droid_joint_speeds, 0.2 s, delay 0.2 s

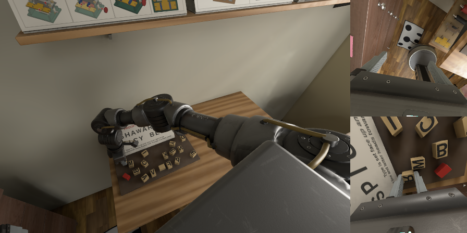R joints 69 -4 -97 48 -72 -12 63, 557 -33 33, 0 0 -100, -98 22 0, 29. L joints -59 140 26 128 -42 -5 163, 399 346 203, 0 0 -100, 0 -100 0, 110. Torso joints 849. Base. Head -35 47. Camera 116 -45 744, 56 -39 -73, -57 -82 0

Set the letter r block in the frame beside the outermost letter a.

[0.35, 0.44, -0.38, 1.02, 0.03, 0.22, 0.13, 0.81, 0.00, 0.01, 0.00, 0.00, 0.00, 0.00, 0.01, 0.00, -0.001, 0.000, 0.000, 0.00, 0.00, 0.00]
